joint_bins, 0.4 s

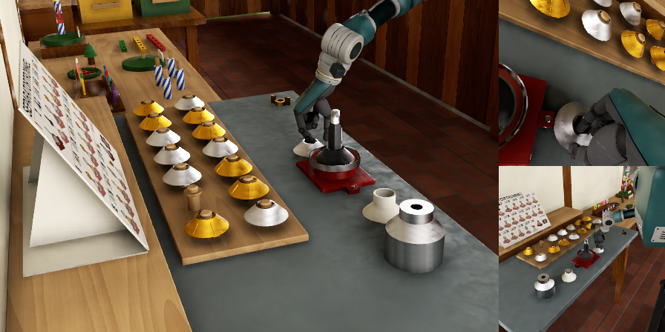R joints -52 42 27 113 30 -60 58, 219 -465 33, -16 21 -96, 58 -77 -26, 7, tips 15 31 125, 15 63 125, 6 44 74, -10 41 66, -22 39 59. Torso joints 824. Base. Camera 1335 397 615, -65 -63 -42, -68 73 -4

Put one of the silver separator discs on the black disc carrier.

130 124 123 125 123 132 129 18 128 128 128 128 128 128 128 128 128 128 128 128 128 128 128 128 128 128 128
